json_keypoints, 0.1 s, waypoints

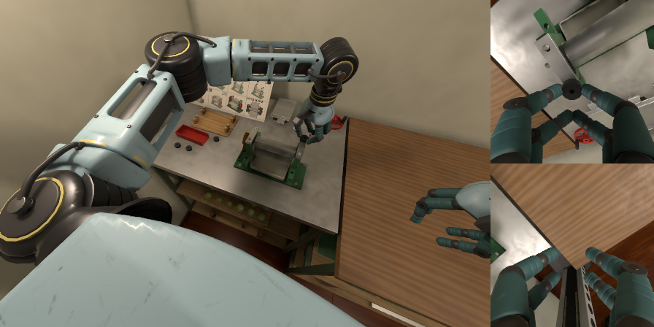R 371 -266 214, 0 0 -100, -51 -86 0, 32, tips 19 -24 131, 19 24 131, -19 24 131, -19 -25 131. L 533 31 177, 11 -5 -99, 41 91 0, 19, tips 19 17 131, 19 -18 131, -19 -5 127, -19 7 127. Base. Head 29 56. Camera 117 32 556, 49 27 -83, 48 -88 0
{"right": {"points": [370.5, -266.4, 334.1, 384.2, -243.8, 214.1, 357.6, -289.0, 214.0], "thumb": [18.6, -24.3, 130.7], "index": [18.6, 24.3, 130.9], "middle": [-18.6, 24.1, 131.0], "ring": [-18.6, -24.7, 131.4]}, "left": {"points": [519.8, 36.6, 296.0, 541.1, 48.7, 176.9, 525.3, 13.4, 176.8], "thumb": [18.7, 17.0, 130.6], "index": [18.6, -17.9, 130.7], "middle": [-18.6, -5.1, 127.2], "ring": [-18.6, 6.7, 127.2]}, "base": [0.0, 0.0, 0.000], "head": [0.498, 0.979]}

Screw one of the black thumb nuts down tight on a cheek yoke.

{"right": {"points": [371.2, -264.7, 334.2, 383.9, -243.6, 213.9, 357.6, -288.5, 214.5], "thumb": [18.6, -24.9, 130.6], "index": [18.6, 24.1, 130.9], "middle": [-18.6, 24.7, 130.5], "ring": [-18.6, -25.3, 130.6]}, "left": {"points": [518.4, 35.0, 295.4, 536.3, 28.0, 176.3, 514.1, 16.8, 176.3], "thumb": [18.7, 3.3, 125.8], "index": [19.6, 3.0, 121.7], "middle": [-18.6, 1.9, 124.1], "ring": [-18.6, -0.4, 124.1]}, "head": [0.481, 0.979]}
